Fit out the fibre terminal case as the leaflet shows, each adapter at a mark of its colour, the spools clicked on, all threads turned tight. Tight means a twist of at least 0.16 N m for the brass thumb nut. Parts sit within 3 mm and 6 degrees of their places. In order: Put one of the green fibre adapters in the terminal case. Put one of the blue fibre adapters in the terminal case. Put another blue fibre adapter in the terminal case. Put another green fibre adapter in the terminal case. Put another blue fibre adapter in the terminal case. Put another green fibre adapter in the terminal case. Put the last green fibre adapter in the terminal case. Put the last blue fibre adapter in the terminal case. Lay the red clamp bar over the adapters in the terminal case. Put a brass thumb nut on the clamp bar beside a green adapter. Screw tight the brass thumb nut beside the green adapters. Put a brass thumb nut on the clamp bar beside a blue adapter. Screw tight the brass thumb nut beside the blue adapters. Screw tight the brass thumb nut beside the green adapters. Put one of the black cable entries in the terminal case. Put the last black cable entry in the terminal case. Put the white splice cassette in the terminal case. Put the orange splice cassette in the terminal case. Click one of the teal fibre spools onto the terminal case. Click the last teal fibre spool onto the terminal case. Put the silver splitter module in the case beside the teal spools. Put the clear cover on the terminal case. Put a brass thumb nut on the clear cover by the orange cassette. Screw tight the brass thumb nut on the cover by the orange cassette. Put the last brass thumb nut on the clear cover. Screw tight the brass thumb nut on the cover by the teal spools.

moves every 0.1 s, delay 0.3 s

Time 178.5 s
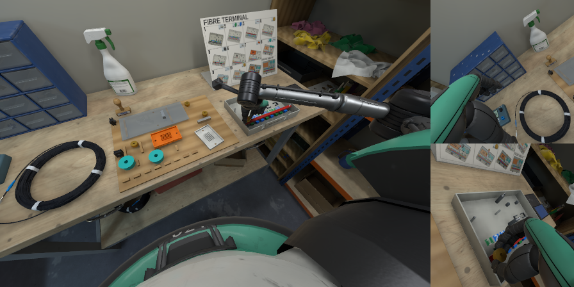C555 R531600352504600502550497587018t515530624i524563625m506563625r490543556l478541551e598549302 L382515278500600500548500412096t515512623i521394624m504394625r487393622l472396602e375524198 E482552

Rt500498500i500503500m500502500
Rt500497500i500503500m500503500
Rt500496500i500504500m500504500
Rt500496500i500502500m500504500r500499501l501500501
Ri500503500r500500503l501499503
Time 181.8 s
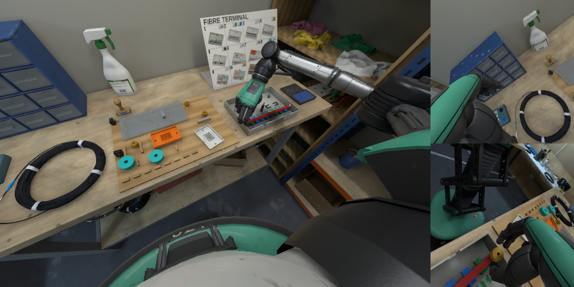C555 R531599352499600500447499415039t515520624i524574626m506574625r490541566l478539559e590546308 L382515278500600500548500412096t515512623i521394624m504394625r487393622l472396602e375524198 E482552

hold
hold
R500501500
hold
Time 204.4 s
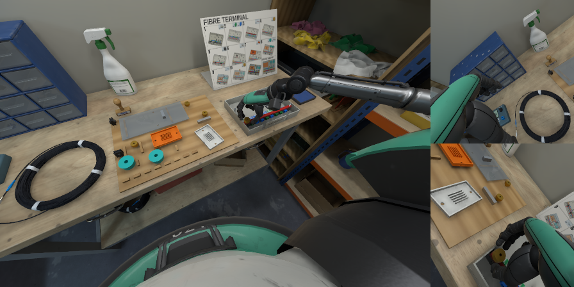C555 R532600351501600500419500558031t515524624i524569625m506571625r490540564l478539557e615536285 L382515278500600500548500412096t515512623i521394624m504394625r487393622l472396602e375524198 E482552

R500500500500445500500l501500501
R500500501500444500500
R500501501500445500500e461509534
R500500501500446499500i500499500m500499500
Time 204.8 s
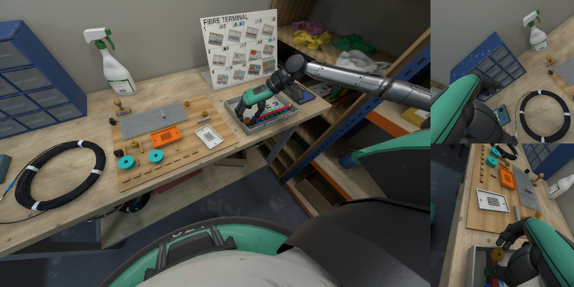C555 R532600351500600501401500487030t515524624i524569625m506570625r490540566l478539559e608540294 L382515278500600500548500412096t515512623i521394624m504394625r487393622l472396602e375524198 E482552

R500500500500462499500t500503500i500496500m500496500
hold
Rt500503500i500496500m500496500
R502501499500502499500t500503500i500497500m500497500
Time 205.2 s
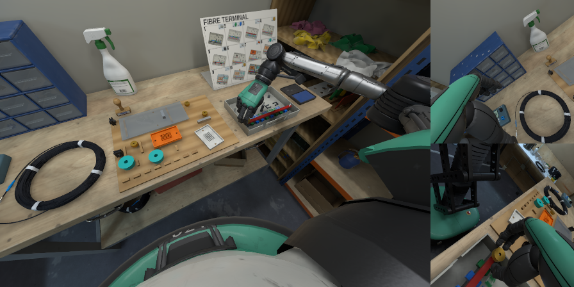C555 R532600352499600501439500421030t515524624i524569625m506569625r490540566l479539560e593545307 L382515278500600500548500412096t515512623i521394624m504394625r487393622l472396602e375524198 E482552

R501501499499518499500
R500500499499539499500t500503500i500498500m500501500
R500499500500552500500t501503499i500498499m500498499l500500499e538491471
R501499499500555500500t502512497i499494498m500494498r500500497l500500498
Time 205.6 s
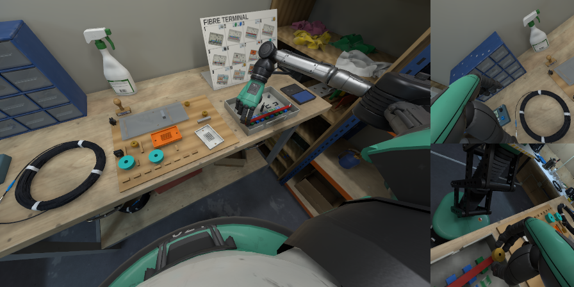C555 R532600352499600501451500413023t515527624i524565625m506566625r490540566l479539560e590545309 L382515278500600500548500412096t515512623i521394624m504394625r487393622l472396602e375524198 E482552

R500499499500556501500t502520493i498490496m500490496l500500497
R499499499500556501500i498490497m499489496r500500497
R499499499500552501500t502518494i498490497m499488496r500500497l501500497
R499498500500547501500t502517495r500500497
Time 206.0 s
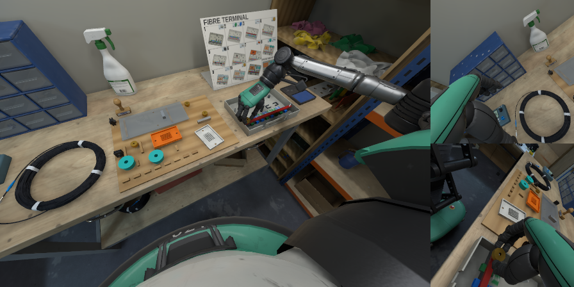C555 R532601351501600500408501460018t515531623i524563625m506565625r490540565l479539559e603543299 L382515278500600500548500412096t515512623i521394624m504394625r487393622l472396602e375524198 E482552

R499499500500544501500t501516495m500490496r500500497l501501498
R499499499500542501500t501514496i499493498m500492497r500500497l500500498
R499499499500541500500t500512496i500495498m500493497l500500498
R499500499499541500500t500510497i500495499m500494498r500501497l500500498
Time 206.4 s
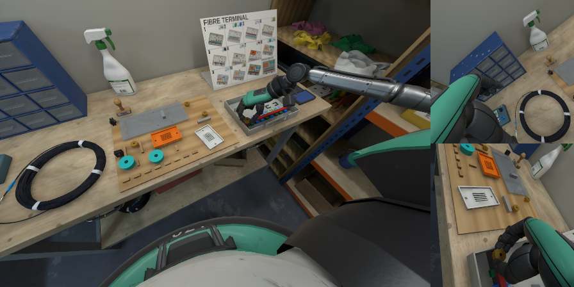C555 R532601351501600500405501532016t515532623i523562625m506564625r490540561l479539555e613537287 L382515278500600500548500412096t515512623i521394624m504394625r487393622l472396602e375524198 E482552

R499500499499544500500t501508498i500496499l500501498
R499500500499546499500t501507498i499497499
R499501500500550499500t502506498i499497499m500494498r499501499l500501499e483513524
R500501501500554499500l500501499
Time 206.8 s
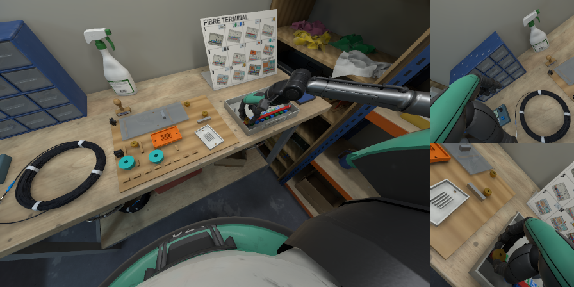C555 R531601351500600500434500575016t514532623i524562625m506564625r491540559l479540553e615536284 L382515278500600500548500412096t515512623i521394624m504394625r487393622l472396602e375524198 E482552

R500500501499555499500r499501499
R500500501499549498500t500504499i500498500m500496499
R500500500499530498500t500502500i500499500m500499500
R500500499499505499500t499500500i500501500m500501500r501499501l500499501
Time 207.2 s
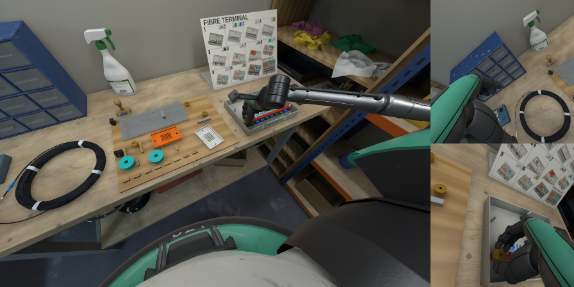C555 R531600352499600501506499600017t515531623i524562625m506564625r490541557l478541551e609541292 L382515278500600500548500412096t515512623i521394624m504394625r487393622l472396602e375524198 E482552

R500500499499476499500t500499500i500502500m500502500
R501499498500455500500i500503500m500503500
R501499497500446500500t500498500i500504500m500503500
R501498497500446501500t500497500i500504500m500504500
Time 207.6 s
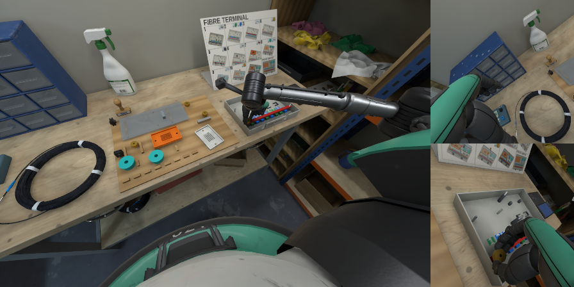C555 R531600352499600501549500587018t514530624i524561625m506564625r490542556l478542551e601547300 L382515278500600500548500412096t515512623i521394624m504394625r487393622l472396602e376524198 E482552

R501499499500449501500t500498500
R501499500501452502500
R501499500501455502500t501499500i500502500r500499502l501499502
R501498501501458502500t501498500r499501505l501498503
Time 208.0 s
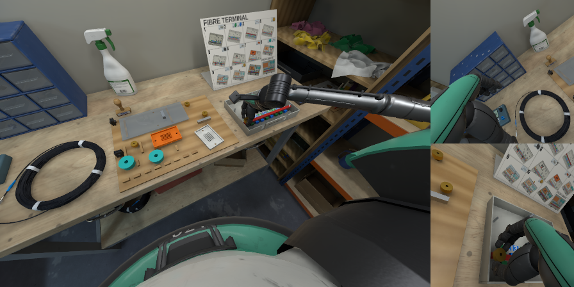C555 R531600351501600499481501598025t514527624i524566625m506568625r491541557l478541552e612539289 L382515278500600500548500412096t515512623i521394624m504394625r487393622l472396602e375524198 E482552

R501498502501459501500r499500505l501499505
R501499502501458501500t500498501i500501501r500499504
R501499501500457501500r500499503l500500502e490505516
R501499501500454501500i500501500r500500502l500500502
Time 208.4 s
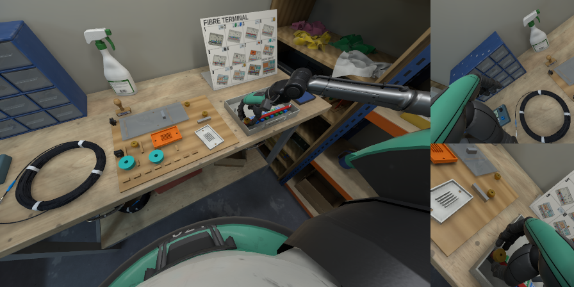C555 R532600351501600500425501566028t515526624i524568625m506570625r491540559l479539554e615536284 L382515278500600500548500412096t515512623i521394624m504394625r487393622l472396602e375524198 E482552

R500499501500449500500r500500502
R500500500500445500500r500500502l500500502
R500500501500444500500r500500502
R500500501500444500500e461510535
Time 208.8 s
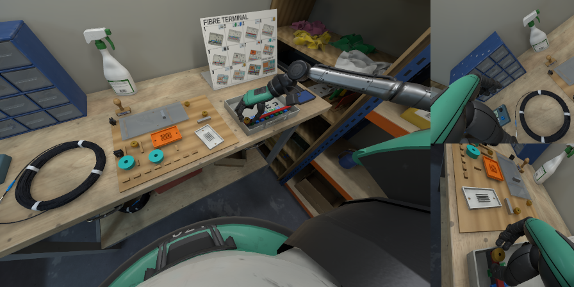C555 R532600351500600501400500510031t515524625i524569626m506570625r490540564l479539557e611538290 L382515278500600500548500412096t515512623i521394624m504394625r487393622l472396602e375524198 E482552

R500500501500445499500
R500500500500458499500
R500500500499479499500
hold
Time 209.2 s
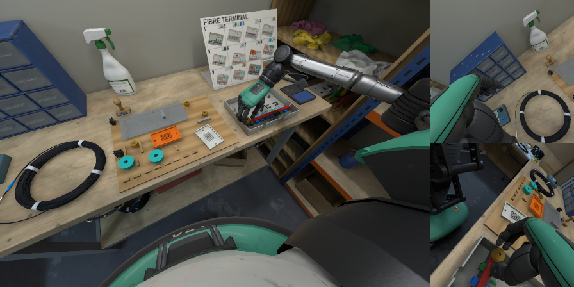C555 R532600351499600501417500444031t515524625i524570625m506570625r490540566l479539559e598544303 L382515278500600500548500412096t515512623i521394624m504394625r487393622l472396602e375524198 E482552

hold
hold
hold
R499500500t500504500i500497500m500497500
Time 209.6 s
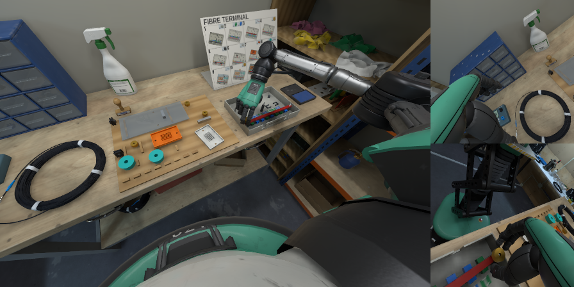C555 R532600351499600500452500412031t515524625i524570625m506570625r490540566l479539559e590545309 L382515278500600500548500412096t515512623i521394624m504394625r487393622l472396602e376524198 E482552

R499500500500501500500t500506500i500496500m500495500
Rt500506500i500496500m500495500
R500501499500505500500i500496500m500496500
R500501499500523500500t501506498i499498499m500497498r500500499
